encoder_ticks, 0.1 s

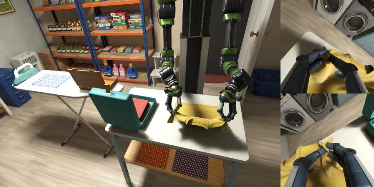R joints -4 11 100 32 -53 110, 690 -152 171, 60 -8 -80, -48 -83 -27, 0, tips 0 -11 144, 12 4 145, -12 3 146. L joints -1 18 89 47 -60 94, 728 128 169, 60 -8 -80, 27 -92 30, 0, tips 0 5 144, 12 -9 146, -12 -7 145. Torso joints 665. Base. Camera 1428 -114 846, -78 -23 -58, -20 97 -12
2006,2169,3185,2409,1440,3299,0,0,-11,144,12,4,145,-12,3,146,2034,2256,3059,2585,1362,3114,0,0,5,144,12,-9,146,-12,-7,145,665,0,0,2048

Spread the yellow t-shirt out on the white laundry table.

2005,2161,3209,2411,1461,3278,0,0,18,127,12,-17,133,-12,-18,133,2034,2247,3085,2600,1381,3093,0,0,-24,125,12,14,134,-12,14,134,665,0,0,2048
